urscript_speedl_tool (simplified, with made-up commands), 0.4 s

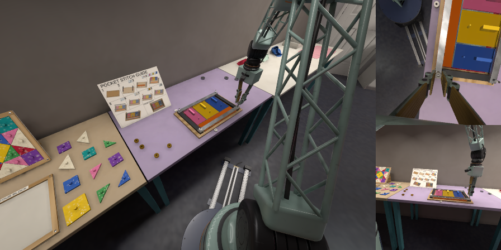R 371 607 792, 0 100 0, -62 0 79, 20. Base. Head -13 48. Camera 705, 0 74 67, 100 0 0

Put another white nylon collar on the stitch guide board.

speedl(in_tool([0.000, 0.000, 0.007, 0.00, 0.00, 0.00]), a=5)
rq_move(255)
set_base([0.000, 0.000, 0.000])
set_head([0.00, 0.00])
